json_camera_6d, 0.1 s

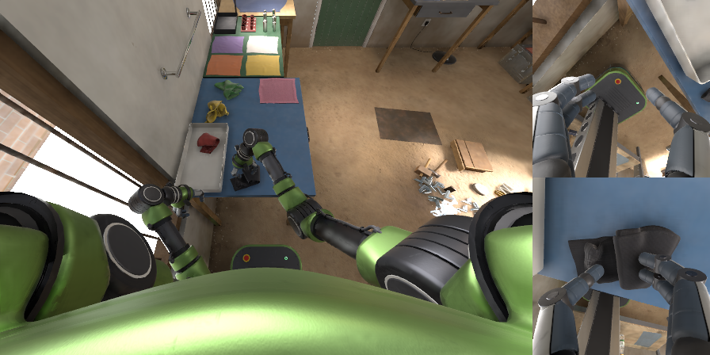R -100 -22 861, 1 44 90, 89 -42 19, 45, tips 0 -31 146, 12 30 147, -12 30 147. L -312 122 760, 0 45 89, 71 -63 32, 65, tips 0 42 146, 12 -41 147, -12 -41 147. Base. Head 0 63. Camera 1575, 0 -45 -89
{"right": {"position": [-0.100, -0.022, 0.861], "rotation": [-0.457, -0.796, 0.397, 0.889, -0.415, 0.191], "gripper": 0.045, "thumb": [0.000, -0.031, 0.146], "index": [0.012, 0.030, 0.147], "middle": [-0.012, 0.030, 0.147]}, "left": {"position": [-0.312, 0.122, 0.760], "rotation": [-0.708, -0.629, 0.320, 0.706, -0.633, 0.318], "gripper": 0.065, "thumb": [0.000, 0.042, 0.146], "index": [0.012, -0.041, 0.147], "middle": [-0.012, -0.041, 0.147]}, "base": [0.000, 0.000, 0.000], "head": [0.001, 1.101]}

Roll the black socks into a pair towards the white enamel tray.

{"right": {"position": [-0.097, -0.030, 0.848], "rotation": [-0.457, -0.796, 0.398, 0.883, -0.353, 0.308], "gripper": 0.046, "thumb": [0.000, -0.032, 0.146], "index": [0.012, 0.031, 0.147], "middle": [-0.012, 0.031, 0.147]}, "left": {"position": [-0.312, 0.122, 0.760], "rotation": [-0.708, -0.630, 0.320, 0.706, -0.632, 0.318], "gripper": 0.066, "thumb": [0.000, 0.042, 0.146], "index": [0.012, -0.041, 0.147], "middle": [-0.012, -0.040, 0.147]}, "base": [0.000, 0.000, 0.000], "head": [0.003, 1.100]}
